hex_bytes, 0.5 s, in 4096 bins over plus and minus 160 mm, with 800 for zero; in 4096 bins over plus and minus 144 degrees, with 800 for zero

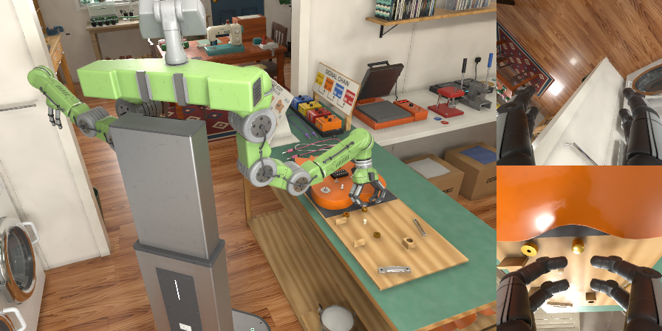R 418 910 1155, 12 93 -36, 95 -1 31, 29, tips 19 -23 130, 18 23 131, -18 23 131, -18 -23 131. L -858 661 1596, -6 84 54, -47 45 -76, 126, tips 18 74 147, 18 -74 147, -18 -74 147, -18 74 147. Base. Camera 966, -3 52 85, 100 5 0

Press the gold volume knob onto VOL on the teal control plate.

84D7F48EF8068057FEC40800800800800800800800800800800800800800800800800800800000800800800800800800800800800800800800800800800
